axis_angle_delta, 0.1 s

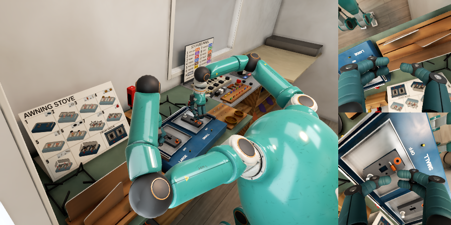R 466 -3 119, 1 0 -100, -96 28 -1, 11, tips 0 -15 128, 12 13 130, -12 13 130. L 331 391 224, 0 0 -100, 25 97 0, 20, tips 0 19 129, 12 -18 131, -12 -18 131. Base. Camera -137 725 752, 62 -56 -55, -64 -76 5

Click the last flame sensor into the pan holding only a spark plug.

right position: 0.0 0.0 -1.5; gripper: 1.4; thumb: 0.0 -0.1 0.1; index: 0.0 0.2 0.1; middle: 0.0 0.2 0.1
left gripper: 2.1; thumb: 0.0 0.0 0.0; index: 0.0 0.0 0.0; middle: 0.0 0.0 0.0
base: 0.0 0.0 0.0
